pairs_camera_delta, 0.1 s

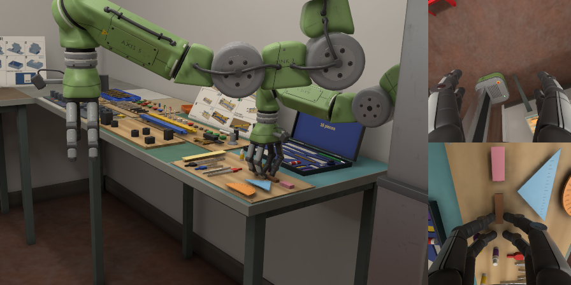R 145 85 1515, -2 96 27, -81 14 -57, 12, tips 18 -14 147, 18 14 147, -18 12 146, -18 -13 146. L -250 2 1018, -2 96 26, -18 -26 95, 126, tips 18 74 147, 18 -74 147, -18 -74 147, -18 74 147. Base. Camera 495, 3 -96 -26

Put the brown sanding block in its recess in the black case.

R: position x=+0 y=+0 z=+0 grip=-12 thumb thumb_x=+0 thumb_y=+4 thumb_z=-2 index index_x=+0 index_y=-7 index_z=-3 middle middle_x=+0 middle_y=-5 middle_z=-2 ring ring_x=+0 ring_y=+5 ring_z=-2 | L: position x=+0 y=+0 z=+0 | base forward=+0 left=+0 turn_left=+0.0
